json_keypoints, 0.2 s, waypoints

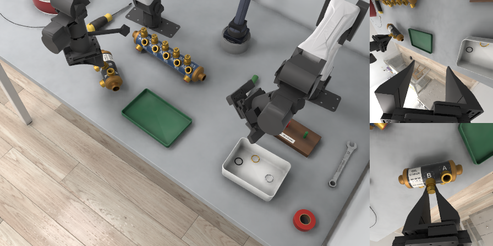R 365 -287 877, 1 2 -100, 59 81 3, 17. L 367 178 980, 11 -62 -78, 31 76 -57, 75. Camera 940 320 1836, -46 -25 -85, -50 86 2
{"right": {"points": [363.6, -290.0, 996.5, 354.4, -301.9, 876.0, 376.1, -272.2, 877.0]}, "left": {"points": [354.0, 252.3, 1073.4, 381.9, 214.3, 953.3, 352.4, 141.7, 1007.0]}}

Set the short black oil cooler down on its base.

{"right": {"points": [364.7, -286.9, 991.7, 358.5, -296.7, 871.5, 373.9, -274.9, 871.9]}, "left": {"points": [354.8, 252.4, 1073.7, 382.8, 214.7, 953.5, 353.3, 141.9, 1007.0]}}
